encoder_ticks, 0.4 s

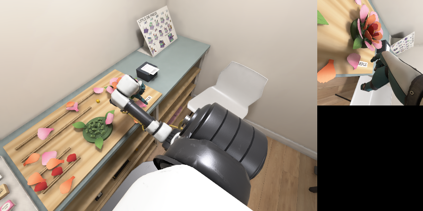R joints 10 14 104 -19 -96 12, 408 -407 109, -32 -33 -89, 88 -46 -15, 56, tips 15 -1 124, 15 95 125, 6 43 74, -10 40 66, -21 39 59. Torso joints 446. Base. Head -53 53. Camera 36 -64 691, 36 -48 -80, -80 -60 0
2161,2211,3235,1832,954,2181,56,15,-1,124,15,95,125,6,43,74,-10,40,66,-21,39,59,446,0,0,2048,1444,2647

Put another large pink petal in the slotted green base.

2170,2199,3188,1808,994,2517,56,14,-2,124,15,95,125,6,43,74,-10,40,66,-21,39,59,446,0,0,2048,1444,2647
